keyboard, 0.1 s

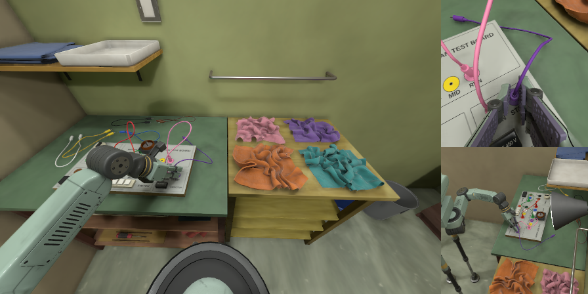R -175 455 350, 32 80 51, 84 0 -54, 12. Base. Camera 512, 0 69 73, 100 0 0

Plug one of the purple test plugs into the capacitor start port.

> f2 x9
